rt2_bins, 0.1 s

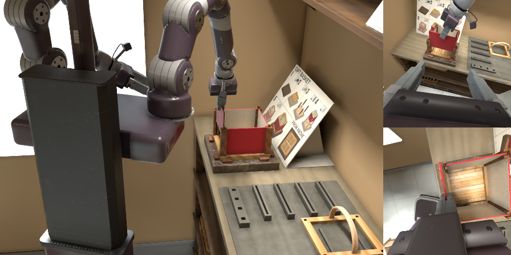R 484 -257 1059, 30 11 -95, 34 -94 0, 3. L 336 -28 1169, 37 -75 -54, -90 -44 -1, 94. Base. Camera -1060 -523 1762, 87 21 -45, 24 -97 0

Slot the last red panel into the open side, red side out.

0 128 128 119 128 128 128 255 128 128 128 128 128 128 0 128 128 128
